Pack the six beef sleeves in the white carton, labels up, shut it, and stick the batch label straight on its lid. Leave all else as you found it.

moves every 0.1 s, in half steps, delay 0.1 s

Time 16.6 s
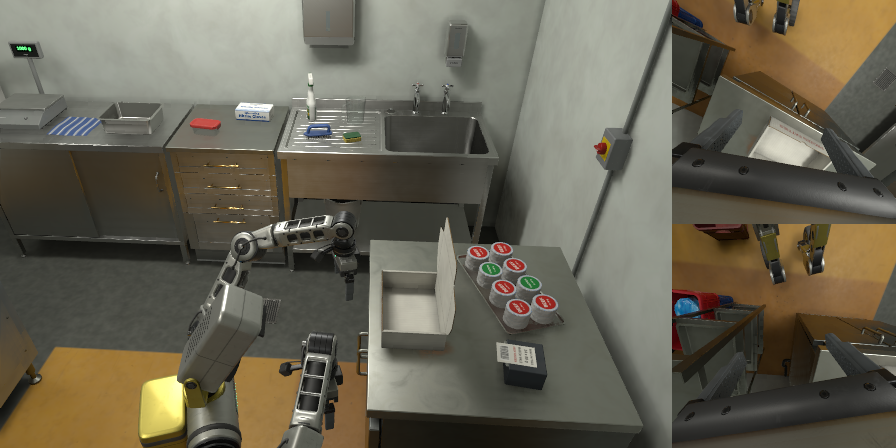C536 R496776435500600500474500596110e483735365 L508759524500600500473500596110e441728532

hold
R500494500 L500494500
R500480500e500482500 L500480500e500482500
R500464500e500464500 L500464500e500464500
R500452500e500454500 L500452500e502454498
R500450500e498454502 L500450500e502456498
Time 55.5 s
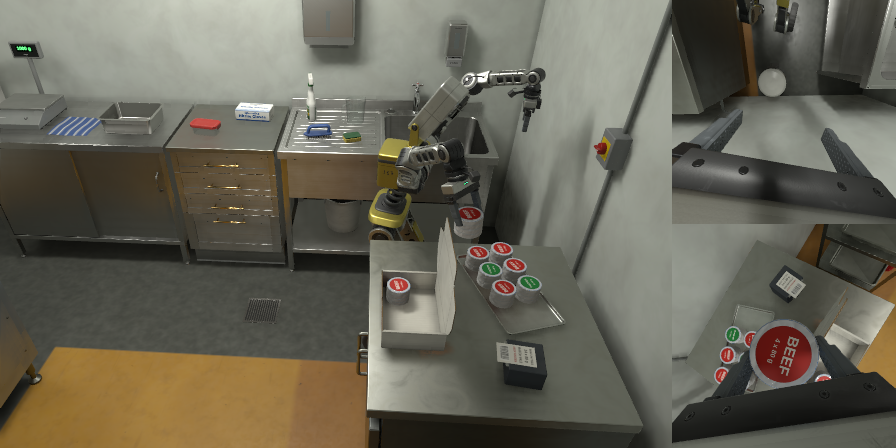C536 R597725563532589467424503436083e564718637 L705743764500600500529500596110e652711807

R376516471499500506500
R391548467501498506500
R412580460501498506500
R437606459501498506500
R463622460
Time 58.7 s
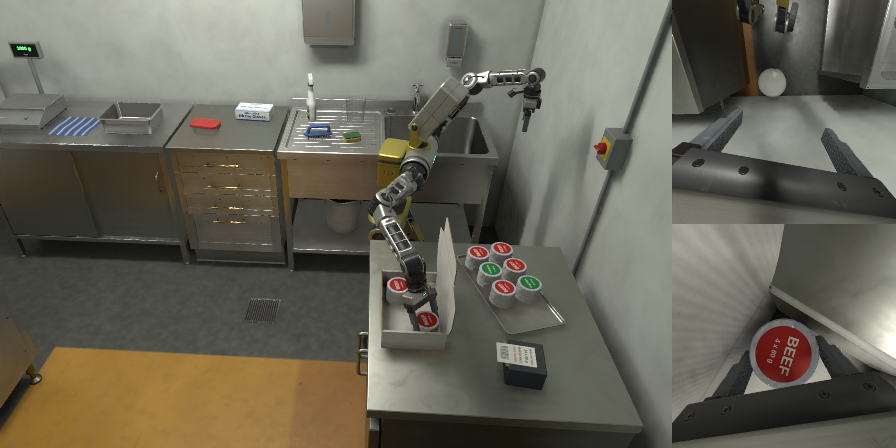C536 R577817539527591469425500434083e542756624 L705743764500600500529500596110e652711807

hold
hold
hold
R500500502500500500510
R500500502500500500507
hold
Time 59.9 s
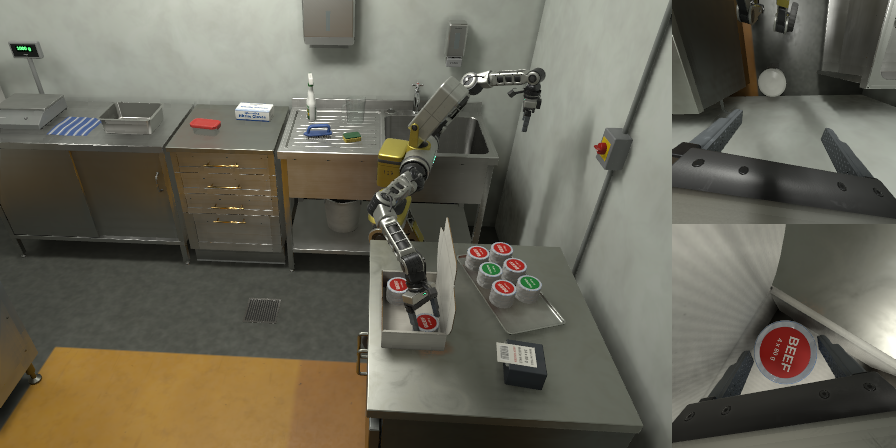C536 R577811539527591470425500433090e541754625 L705743764500600500529500596110e652711807

R478378519504496487500
R471372528504494483500
R472368534504492481500
R481368539504490481500
R491370543506490483500
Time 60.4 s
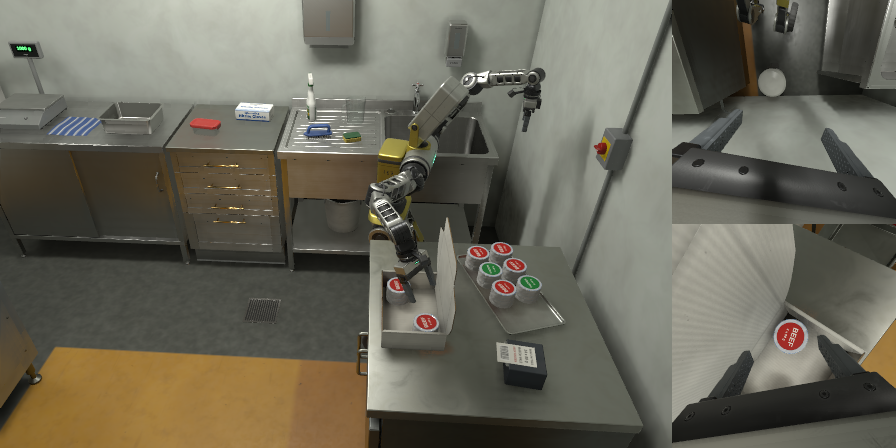C536 R571778546541588474430512430090e539745629 L705743764500600500529500596110e652711807

R504372548506488485500
R521376554505484491500
R536382560502482498500
R556398564501478510500
R575416565501476522500
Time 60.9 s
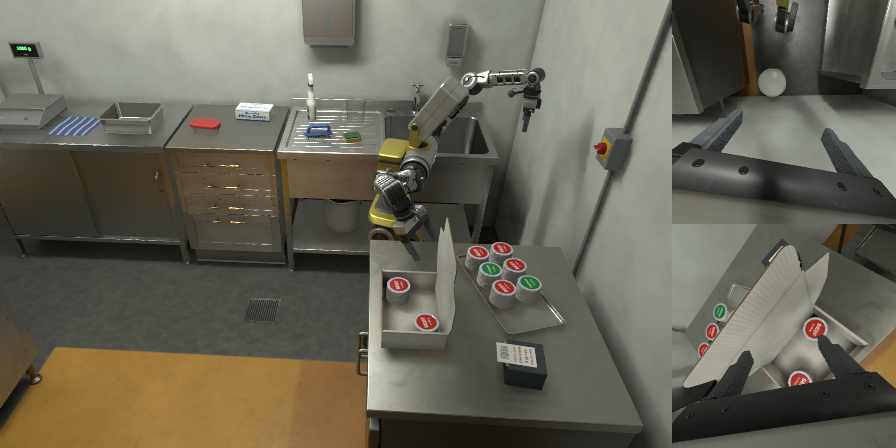C536 R575745560550585484441520421090e548730633 L705743764500600500529500596110e652711807

R594448563498478532500
R606478559496480537500
R611510553496486533500
R614538542497492525500
R613562532498498514500
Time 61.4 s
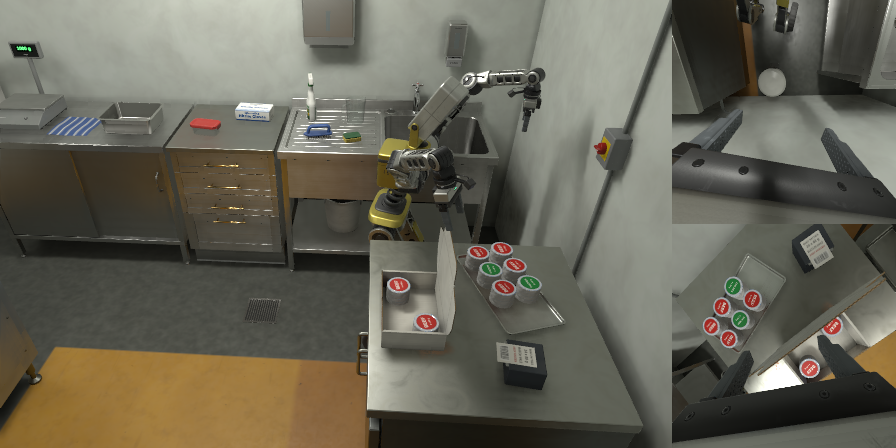C536 R602737576525596489453502412090e559718639 L705743764500600500529500596110e652711807

R606578525497500506500
R597594518498502500500
R590604513498504496500
R583612506499504494500
R577616503499504494500
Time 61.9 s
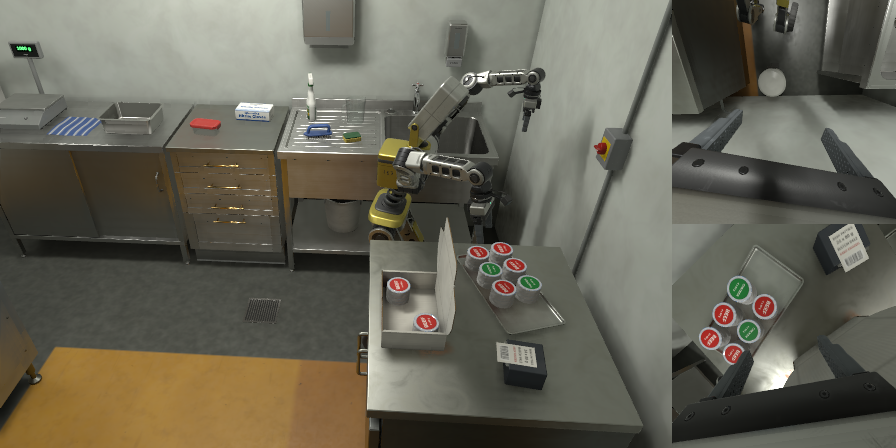C536 R628760582521597486452498412090e565719636 L705743764500600500529500596110e652711807

R571622501499504494500
R564624500
R558624497499502494500
R554622493499502494500
R541602493
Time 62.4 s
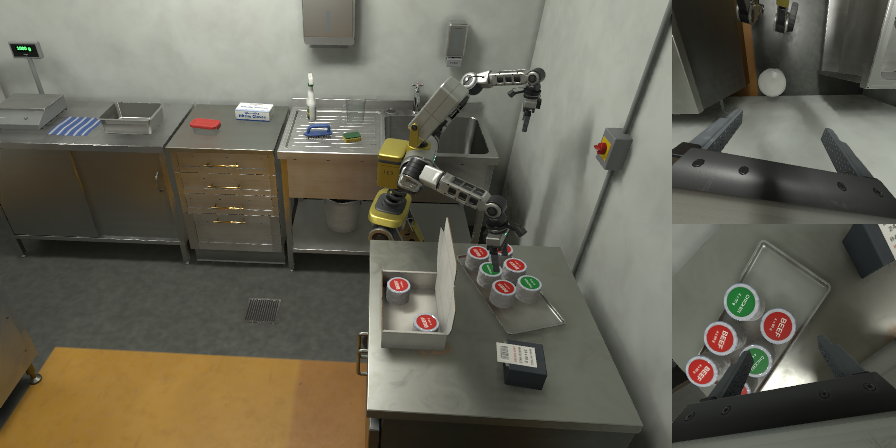C536 R646792582523596486450499413090e575727629 L705743764500600500529500596110e652711807

R530574494500502496500
R516538498
hold
R500500498
hold
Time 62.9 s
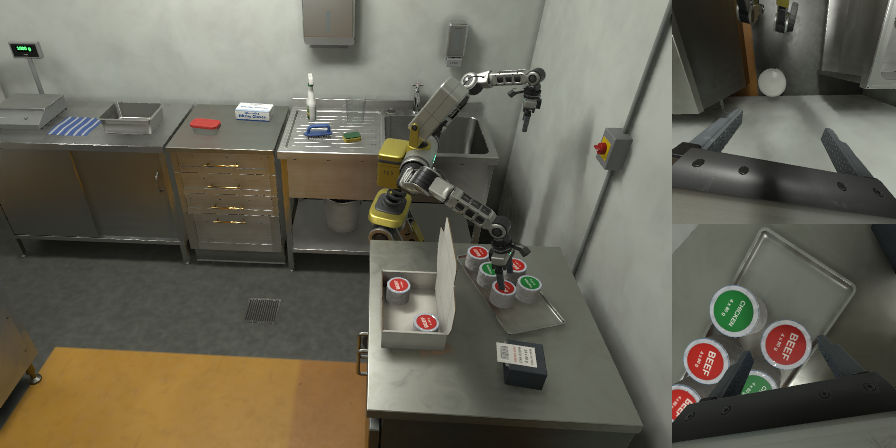C536 R651805582525596486449500414090e579731627 L705743764500600500529500596110e652711807

R500504498500500498506
R502528500
R504552501
R502562500
R502554500
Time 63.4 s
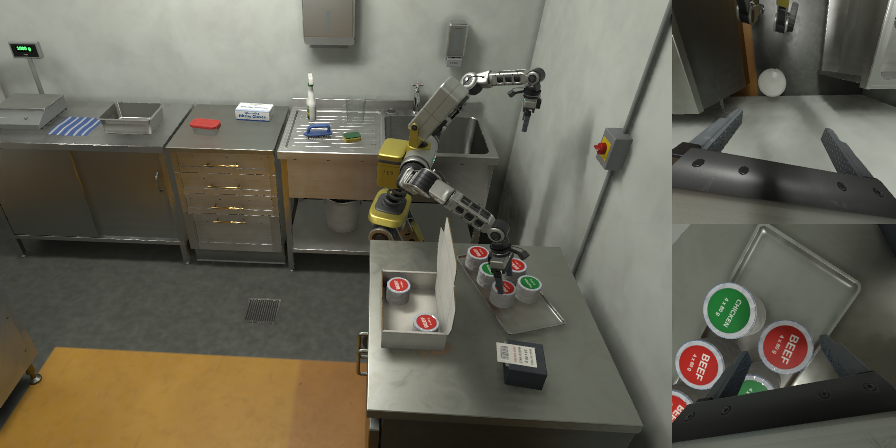C536 R652813582525596486449500414096e581734625 L705743764500600500529500596110e652711807

R500532500
hold
hold
hold
R500500500500500502483
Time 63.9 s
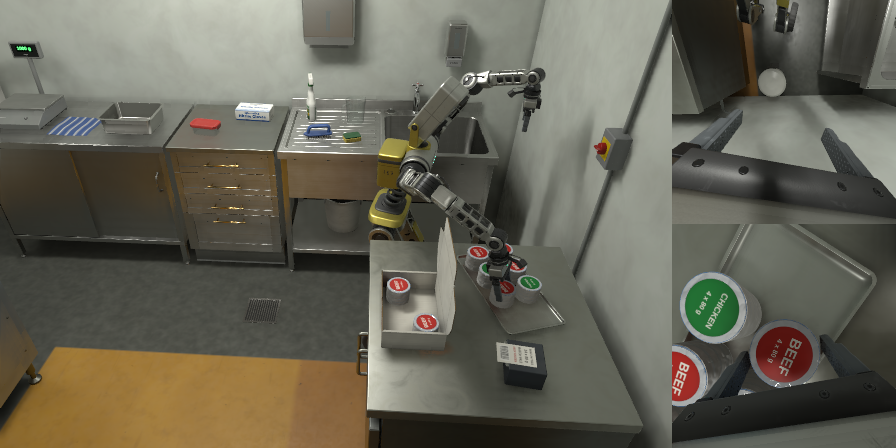C536 R652818582526596485449500414096e582735624 L705743764500600500529500596110e652711807

hold
hold
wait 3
R500488500
R500466500
R500438500498500498500
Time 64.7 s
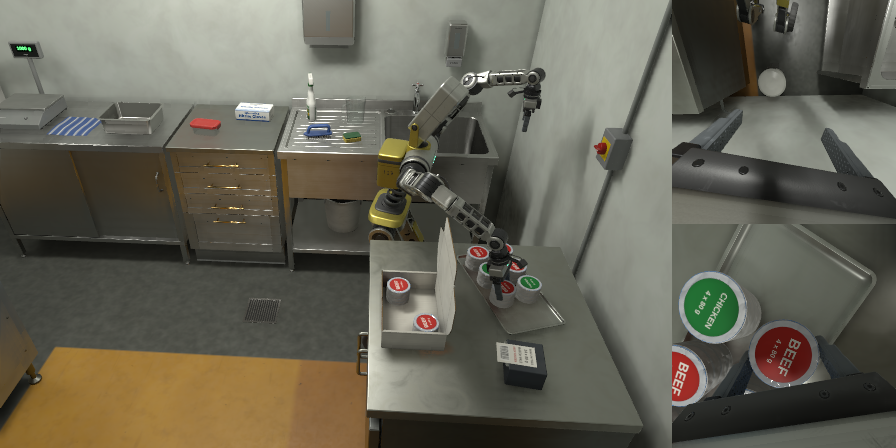C536 R651817582525596486449500414083e582734625 L705743764500600500529500596110e652711807

R500412502
R492394503500502496500
R482378502499504494500
R468370502499506492500
R460368503499506492500
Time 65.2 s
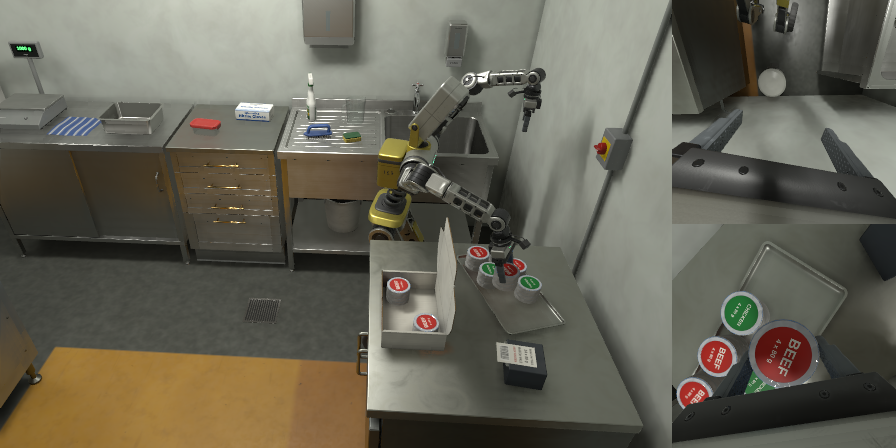C536 R649791582528595484448501415083e572725630 L705743764500600500529500596110e652711807

R452372502501506492500
R447374498501504492500
R439378495499506492500
R433382494499508494500
R427384493497508494500
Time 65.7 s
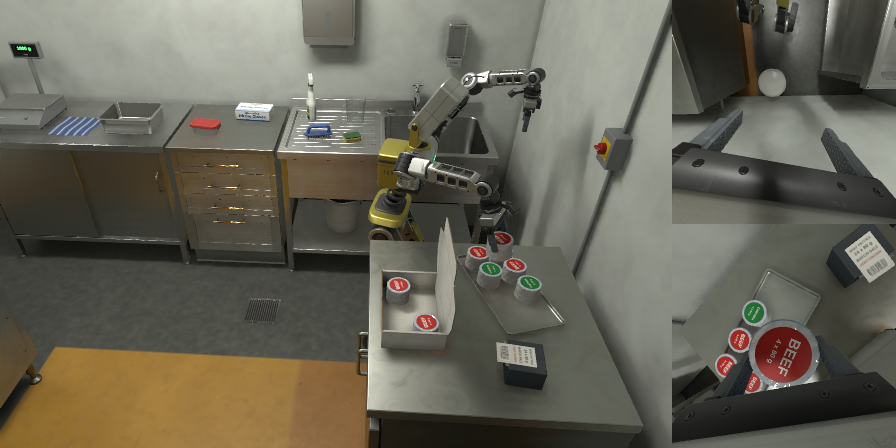C536 R635758582534592483443505418083e560719637 L705743764500600500529500596110e652711807

R422390489497508492500
R411396485497510494500e473498511
R403406480498512496500e481500508
R394420477496514500500
R386434472493516505500
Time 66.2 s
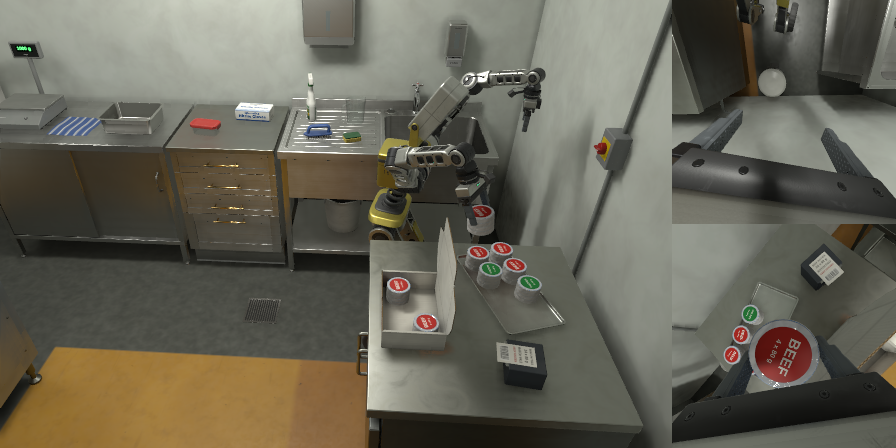C536 R612731578537590478436507423083e554717641 L705743764500600500529500596110e652711807

R379456469493516509500
R375484465496514513500
R382518462498512514500
R397552462500510514500
R417584468503508512500
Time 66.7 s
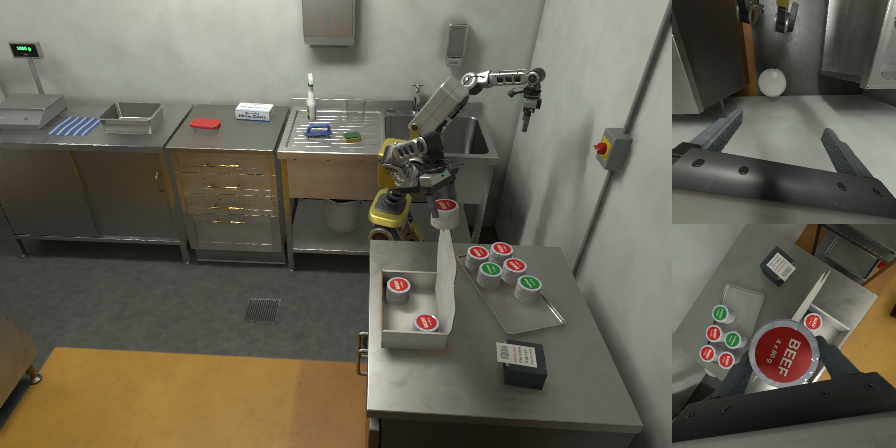C536 R581727569525592470427498432083e549720641 L705743764500600500529500596110e652711807

R442610473505504507500
R465624478507502505500
R486630484506502503500
R505630489506500501500
R517630494506500499500
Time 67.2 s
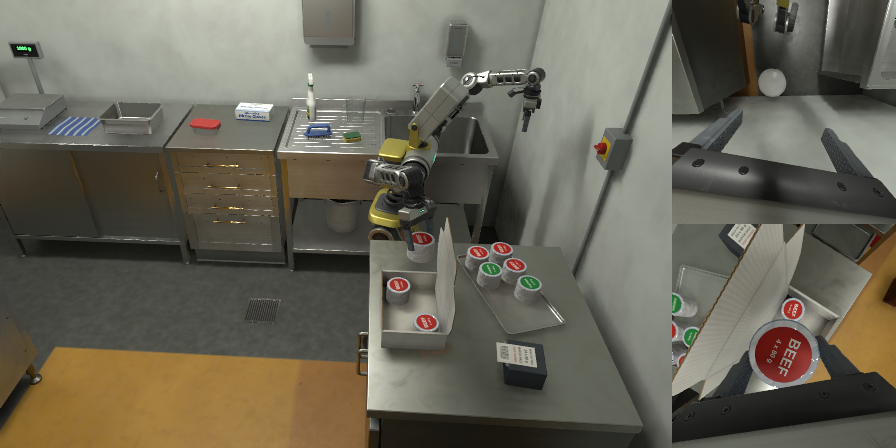C536 R569755563519595474425497434083e536731640 L705743764500600500529500596110e652711807

R526628497504500500500
R532626498504500500500
R530608500
R524584501502500500500
R516550502
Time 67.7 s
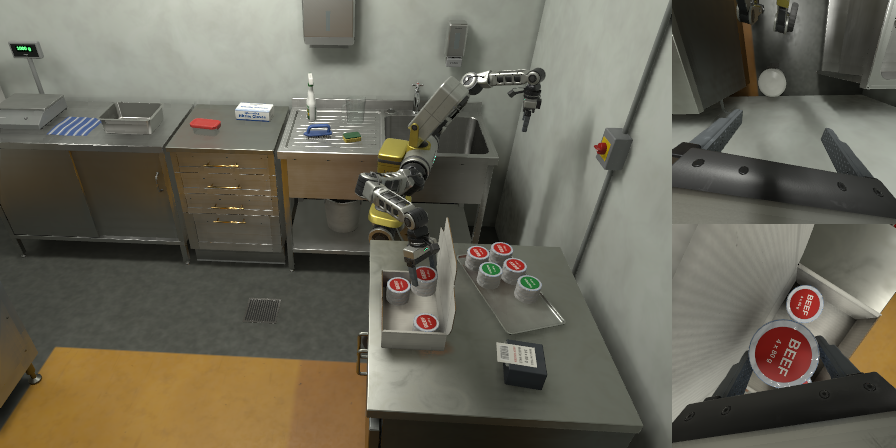C536 R577791562520595478425500434083e530744636 L705743764500600500529500596110e652711807

hold
R500500502
hold
hold
R500520500
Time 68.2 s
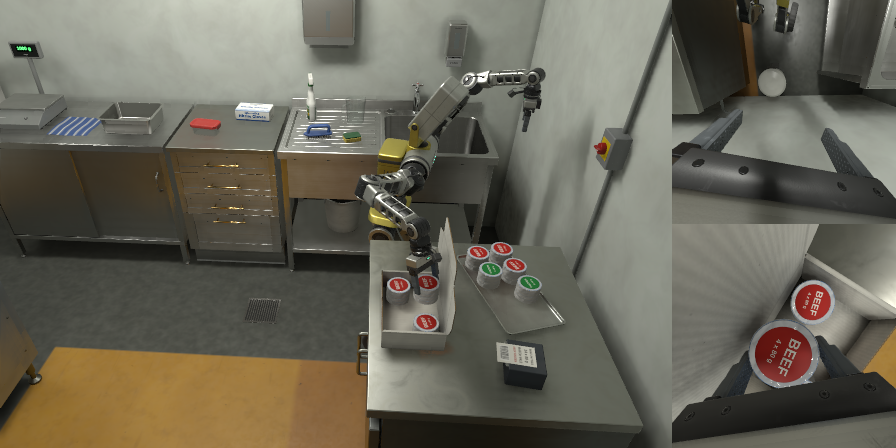C536 R578796562520596478425500434083e530745636 L705743764500600500529500596110e652711807

R500546498
R500562498
R500564498
R500560500
R500552498
